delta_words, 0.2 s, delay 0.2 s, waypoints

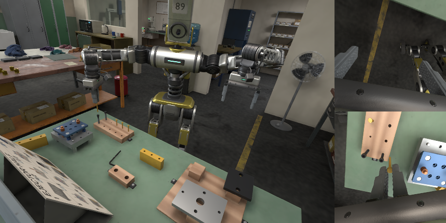R -329 401 809, 1 100 0, -9 0 -100, 9. L 332 298 689, 0 100 0, -88 0 48, 110. Base. Camera 590, 4 47 88, 100 -9 0

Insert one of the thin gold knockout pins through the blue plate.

R left 68 up 13 near 61 ccw 17 close 9 L tipaway 0 B500500500
